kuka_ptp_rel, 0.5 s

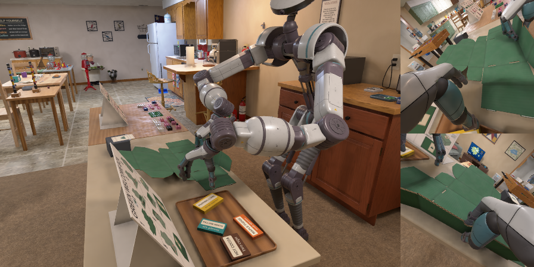R joints 86 28 -94 110 23 -80 89, 638 53 22, 1 0 -100, 100 2 1, 0, tips 23 42 153, 34 60 153, 7 61 153. L joints 59 39 -23 76 72 -75 -48, 797 357 57, 0 0 -100, -57 82 0, 100, tips 21 2 153, 30 -118 154, 6 -118 154. Torso joints 475. Base. Camera 1127 1207 586, -35 -87 -35, -93 38 -2

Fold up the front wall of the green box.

R: PTP_REL {A1 3.17, A2 11.43, A3 -2.39, A4 1.16, A5 4.00, A6 17.21, A7 -14.48}
R: SET_middle({middle_x -0.3, middle_y -1.6, middle_z -1.1})
L: PTP_REL {A1 -0.04, A2 -0.07, A3 0.00, A4 -0.34, A5 0.08, A6 0.07, A7 -0.27}
L: GRIP(99.6)
